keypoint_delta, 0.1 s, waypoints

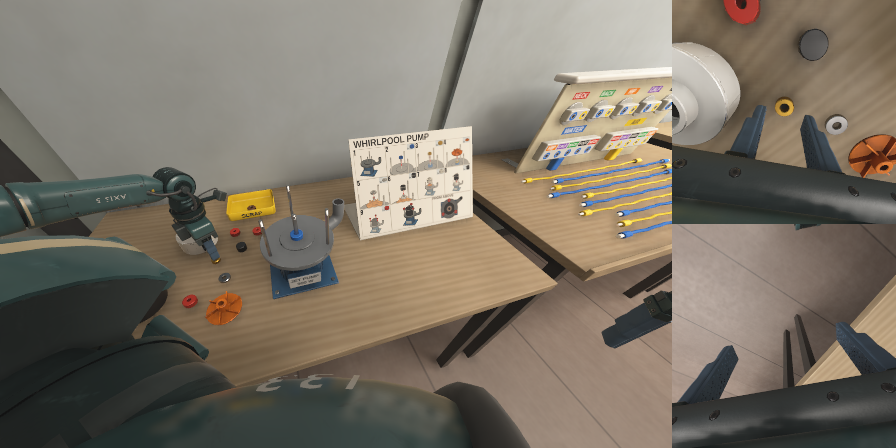R 414 300 93, 0 100 0, -88 0 48, 110. L -344 459 414, 0 100 0, 72 0 -69, 40. Base. Head 29 41. Camera 506, 0 66 75, 100 0 0

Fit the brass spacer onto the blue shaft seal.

R500500500 L501521500500499500500499500 B500500500 E498500
